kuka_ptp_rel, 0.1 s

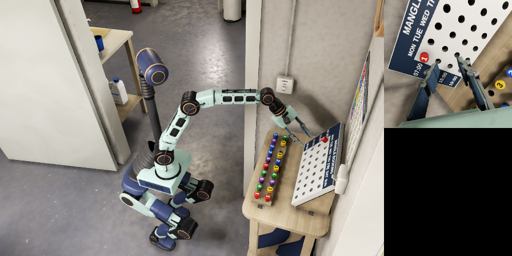R joints -27 24 -10 68 -11 50 68, 707 182 962, 66 0 -75, -53 -71 -47, 45. Torso joints 53. Base. Camera 748 -1003 2115, -34 65 -68, 92 38 -10

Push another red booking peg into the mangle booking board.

PTP_REL {A1 1.58, A2 -1.15, A3 0.57, A4 0.96, A5 2.12, A6 3.42, A7 -1.98}
